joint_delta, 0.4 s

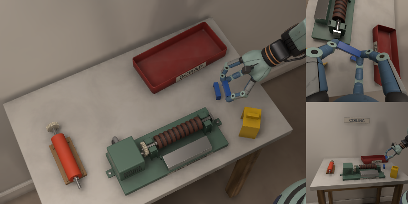R joints 70 34 116 66 60 -59, 284 -339 936, 63 32 -70, 45 -90 0, 35, tips 0 -52 149, 5 11 143, -5 11 143. Torso joints 279. Base. Camera 284 392 2109, 14 -45 -88, -96 -29 -1

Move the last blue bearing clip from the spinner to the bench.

R576537472553470529485t500546486i481479481m519478480 B500500500
